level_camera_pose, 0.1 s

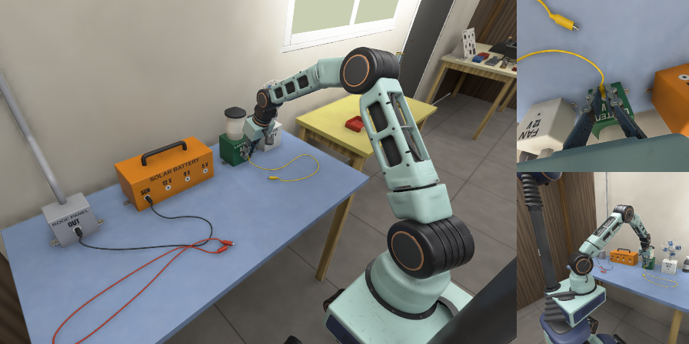R -7 615 908, -23 94 25, -74 0 -67, 11. Base. Camera 680, 3 61 79, 100 -6 0
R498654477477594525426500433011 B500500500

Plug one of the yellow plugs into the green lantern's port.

R495653480476593527426500433000
